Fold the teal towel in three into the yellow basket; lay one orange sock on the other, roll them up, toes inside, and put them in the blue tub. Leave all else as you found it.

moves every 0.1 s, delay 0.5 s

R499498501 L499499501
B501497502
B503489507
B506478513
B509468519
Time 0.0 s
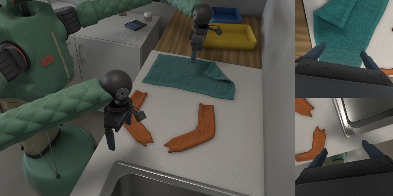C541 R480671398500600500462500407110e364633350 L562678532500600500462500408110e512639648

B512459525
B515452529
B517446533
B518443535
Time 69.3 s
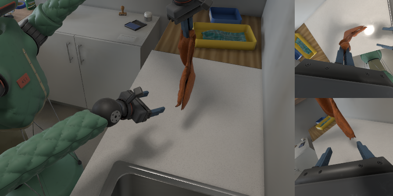C541 R509658427568536564563515424079e379629308 L536609457522597514419526448005e459575558

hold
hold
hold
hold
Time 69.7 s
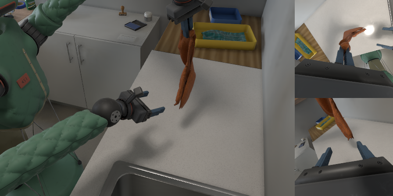C541 R509658427568536564563515424079e379629308 L536609457522597514419526448005e459575558

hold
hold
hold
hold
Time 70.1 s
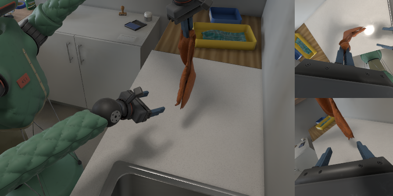C541 R509658427568536564563515424079e379629308 L536609457522597514419526448005e459575558

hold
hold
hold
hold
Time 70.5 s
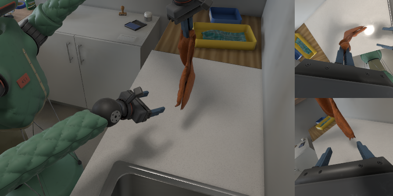C541 R509658427568536564563515424079e379629308 L536609457522597514419526448005e459575558

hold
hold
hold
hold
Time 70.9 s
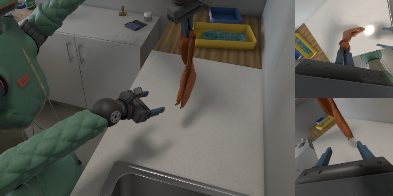C541 R509658427568536564563515424079e379629308 L536609457522597514419526448005e459575558

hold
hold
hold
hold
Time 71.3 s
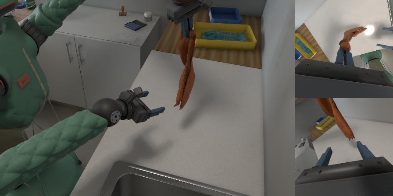C541 R509658427568536564563515424079e379629308 L536609457522597514419526448005e459575558

L499498502500501500500
L499498502500506500500
L499499502500512499500
L499499502500517499500
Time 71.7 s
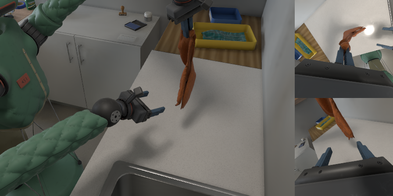C541 R509658427568536564563515424079e379629308 L536609457522597514419526448005e459575558

L499498502500521500500e507509504
L499498501499523501500
L498498501499522500500
L499499501500518500500
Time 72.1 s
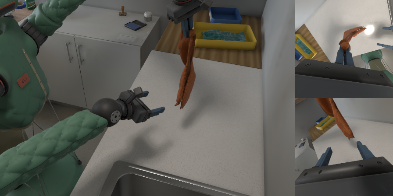C541 R509658427568536564563515424079e379629308 L536609457522597513416526453005e460575560

L499499502500513500500e506508499
L498499501500507500500
hold
hold
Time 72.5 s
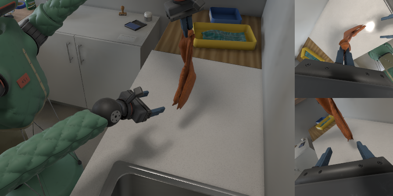C541 R509658427568536564563515424079e379629308 L536609457526597504405526484005e461578565

hold
R499499502
hold
hold
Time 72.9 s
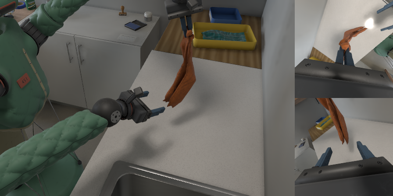C541 R509658427568536564563515424079e378629308 L536609457526597501404526496005e462579567

hold
hold
hold
hold
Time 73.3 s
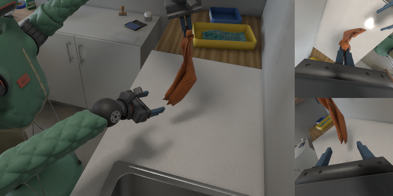C541 R509658427568536564563515424079e379629308 L536609457526597501404526495005e462579567

L499498501500501500500
hold
hold
hold
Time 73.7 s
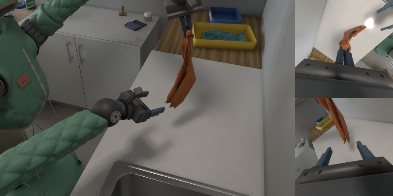C541 R509658427568536564563515424079e378629308 L536609457526597501404526495005e462579567

hold
hold
hold
hold
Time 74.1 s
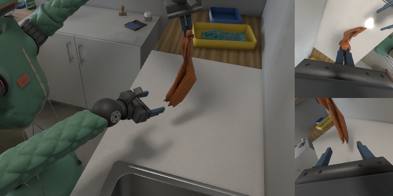C541 R509658427568536564563515424079e378629308 L536609457526597501403526496005e462579567

hold
hold
hold
hold
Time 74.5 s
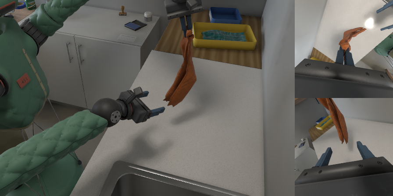C541 R509658427568536564563515424079e378629308 L536609457526597501403526496005e462579567

hold
hold
hold
hold
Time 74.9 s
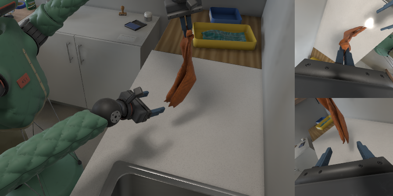C541 R509658427568536564563515424079e378629308 L536609457526597501403526496005e462579567

hold
R507503510498498500500
R515508519496495500500
R521512527495494500500
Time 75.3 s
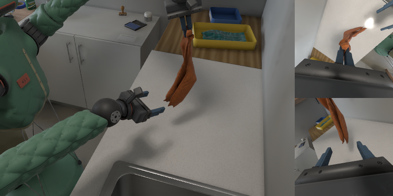C541 R509658427568536564563515424079e378629308 L536609457526597501403526496005e462579567

R522513527495495499500e540493518
R522513527496497499500e540491520
R519512525e537491521
R516510522e532493519
R513508519500499500500e528498516
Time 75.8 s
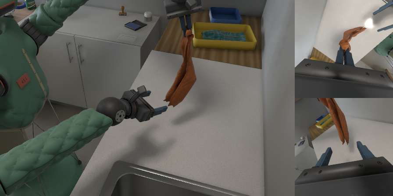C541 R514660432565539566567513427079e388627311 L536608457526597501404526496005e462579567

R507504511e518501510
R501501505e510503505
Re506504502
hold
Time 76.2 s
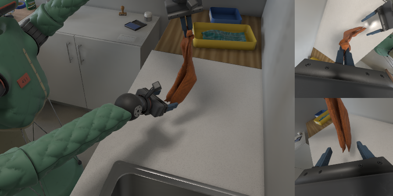C541 R523666442563541566570509429079e401622319 L536609457526597501403526496005e462579567

hold
hold
hold
L499499502
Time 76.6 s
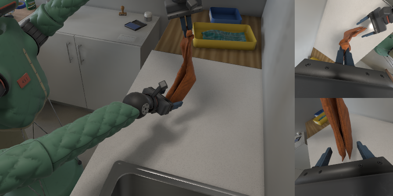C541 R527669446562541567570510429079e405621321 L536609457526597501403526496005e462579567

hold
R498499502500501500460
R498499502500501499460
R498499503500500500460
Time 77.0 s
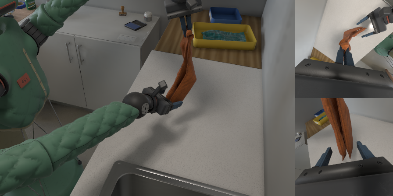C541 R527668446562541567570509429079e405621321 L536609457526597501403526496005e462579567

R499499502500500500460
R499499502500500500461
hold
hold
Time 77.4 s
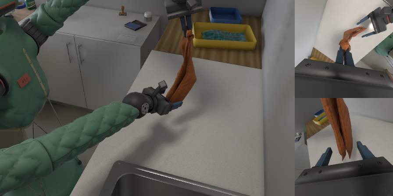C541 R527668446563541567570509429060e405620322 L536609457526597501403526496005e462579567

hold
hold
hold
hold
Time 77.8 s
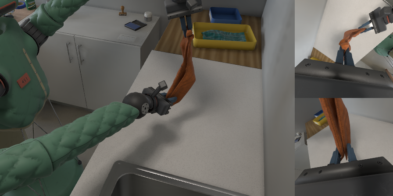C541 R527669446562541567570510429004e405621322 L536609457526597501403526496005e462579567

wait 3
R498498503504502505500 L497498500500501499500
R498498503510505511500 L495497497500503499500
R498499502516509517500 L493497495500505499500
R498499502520512523500 L491498493500506499500
R498499503524514529500e507509501 L489499491500507498500
R498498503528516533500 L488500489500508498500
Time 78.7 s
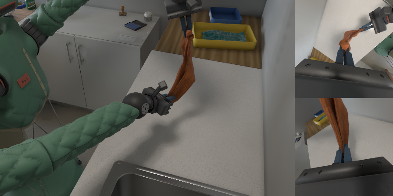C541 R527668446561541567568516428003e405621321 L536609457527596501404527497005e462579567

R498498503530517536500 L488501489499508498500
R498498502530518537500e506507501 L488502488499508497500
R498499503530518537500 L488503489500509497500
R497498503529517536500 L488503490500509498500
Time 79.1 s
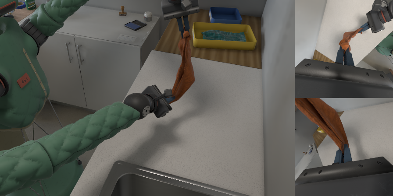C541 R526669446559541570540560431003e405622321 L532608453529596499404529506005e462579567

R497499502530517538500e506508501 L489505491499509498500e505506495
R498498502529517538500 L491506492499509498500
R499498503528517538500 L493506495499510498500
R499497502528517538500 L496507497499511497500
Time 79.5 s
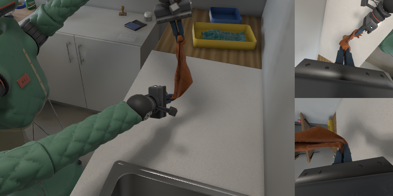C541 R526668447555540573483591463003e405621322 L528610448532595495407532517005e462579567

R499497502528516538500 L497507499499511497500
R498498502529516539500 L497508499499511498500
R498498502529516539500 L497508499499511498500
R498498501528516540500 L496508498499511498500e508512502
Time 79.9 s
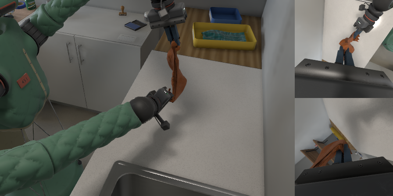C541 R526668447552538577431571512003e405620322 L524613444534594489411535529005e463580568

R498498501527515540500 L496507499499510498500
R498497502527515539500 L497507499498510498500
R499497502528515540500e506503502 L498508500498509498500
R500497502527514539500 L499508501498507498500
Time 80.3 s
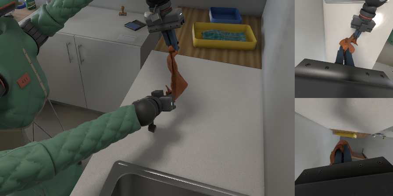C541 R526668447550534580413519546003e405621322 L524617443535592483417539541005e465584572

R499497501528514540500 L500508502499506498500
R499497501528514541500 L500508503499505498500
R499498501527513539500e506500504 L500508503499504498500
R499497502527513540500 L500508503498504498500
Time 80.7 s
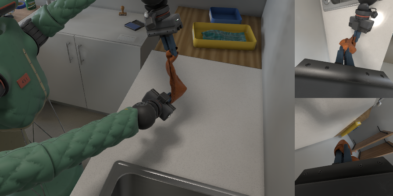C541 R526668447549529582440443556003e405620322 L523621442535591476426542552005e467588575

R499498502528513541500 L500508503498504498500
R499497502528512540500 L500508503498504498500
R499498501529512540500 L500509502498505498500e506510503
R500498500529512541500 L500508503499504498500e506510503
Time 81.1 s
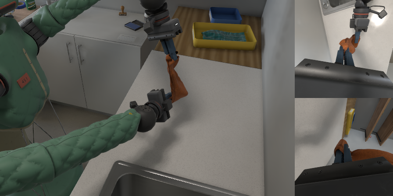C541 R526667447550524583497404529003e405619322 L524626443535589472431545556005e468591579

R500498501528511540500 L501508504499502498500e506511502
R499498501528511540500 L502509505498501498500e506512503
R499497501529510539500 L503509506498501498500
R500497501529510539500e506504502 L503509506498500498500
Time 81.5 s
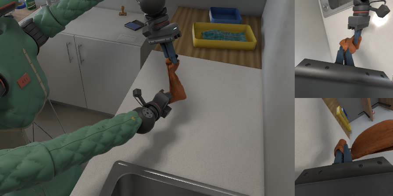C541 R526667447552520583549413490003e405619322 L524629443536588468435548559005e470595582

R500498501530510540500 L502510505498500498500
R500498501530510540500e505510499 L502509504
R499498501530509540500 L501509504499500498500
R499499501530509538500 L501509503498500498500
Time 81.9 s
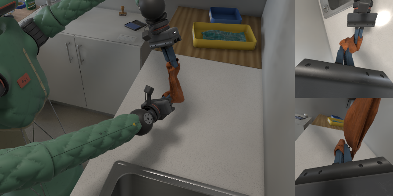C541 R526666447555515582583476449003e405618323 L526634445538586465438552559005e471597586

R499497502528509535500 L501508504498501498500
R500499501525507531500 L501507504498500498500
R499499502521506526500e507495506 L500506502
R499498502515504519500 L498505502499500498500
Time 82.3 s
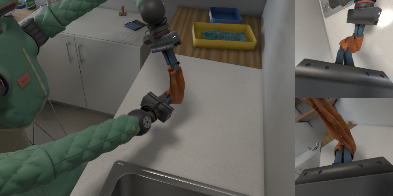C541 R526666447559512580567548444003e405621321 L527639446540584463439555557005e471600588

R498498502508502510500 L492506505497499496500e500504505
R498499502503501504500 L487509508495497494500e498503512
L484510511494496493500e498505514
L484511511494497493500e499508514
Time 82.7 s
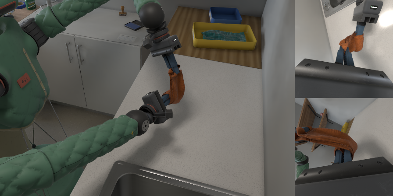C541 R527666447562511578536585460003e405623321 L528642447542582461440557556005e472603591

L486514510493497492500e499511515
L488515508492498491500
L490516507492499490500
L492517507491499489500
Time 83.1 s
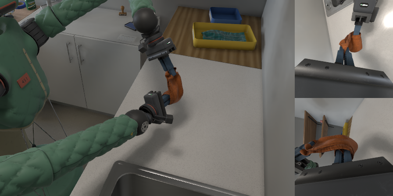C541 R527666447562511578527590466003e404622321 L523646449549576458442565550005e470602596

L494518505490500487500
L496519503490500487500
L498518501490500487500
L500515500490500488500e511538506
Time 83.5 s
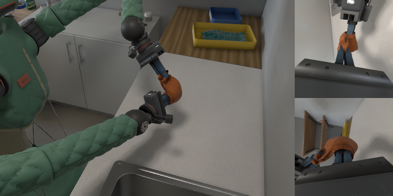C541 R527666447562511578527590466003e404623321 L518653452560564452450576541004e469607604

L500508500494501493500e507525503
hold
hold
hold
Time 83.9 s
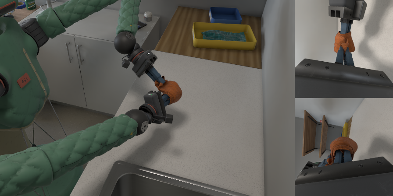C541 R527666447562511578527590466003e404623321 L517662454571543444467590527004e472621609

L499499502
hold
hold
hold
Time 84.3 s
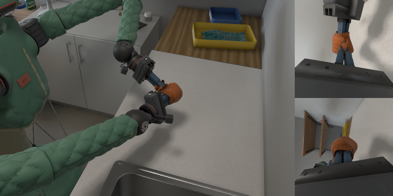C541 R526666447562511578527590466003e404622321 L517664453572538442471593524004e473626610

hold
hold
hold
hold
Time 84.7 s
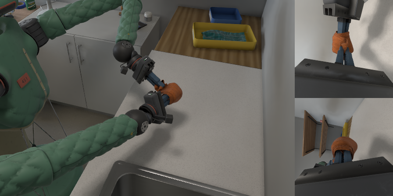C541 R527666447562511578527590466003e404622321 L517664453572538442471593524004e473626610

L498500502499499499510
L496502503499499499516
L495503504500500500500
L495502504500500500515
L495501505501500501500
L493501507502500502508
L489501511503500503500
L486500514504500506511
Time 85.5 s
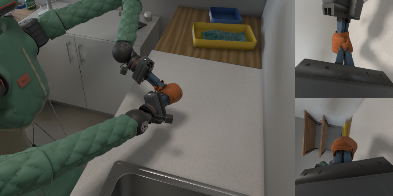C541 R527666447562511578527590466003e404622321 L517665454573537442471593523021e474627611

L489495513506500508500
L494490509507500511518
L503483504509501515500
L510476500511501519519e498477486
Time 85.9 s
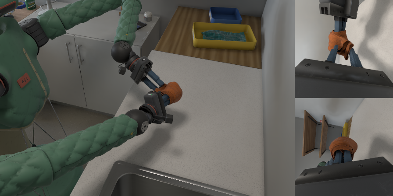C541 R527666447562511578527590466003e404622321 L514666457571541443469591526036e472626613

L513471498513501522500e503482478
L513474498514501523508
L515477494515501524500
L516487491515502525504
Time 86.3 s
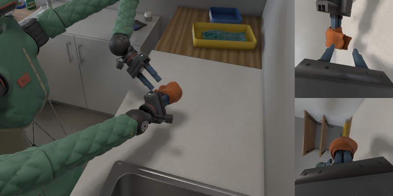C541 R526666447562511578527590466003e404623321 L511664460565554447457584533065e468615614

L519495486516503527500
L521501484517503528503
L518504485514503524500e521510435
L513502489511502518500e515509445
